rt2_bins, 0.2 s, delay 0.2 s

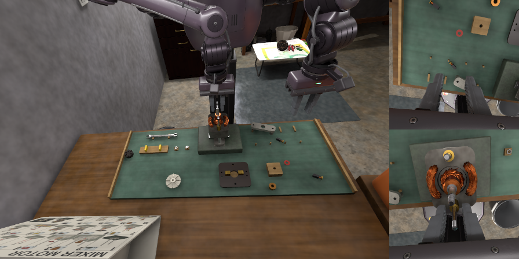R 362 -26 165, 0 0 -100, 2 -100 0, 22. L 456 215 222, 0 0 -100, 11 -99 0, 30. Base. Camera 879 -22 623, -66 -13 -74, -6 99 -13

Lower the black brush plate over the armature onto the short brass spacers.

0 135 111 147 128 128 128 203 141 103 109 128 127 178 39 128 128 128
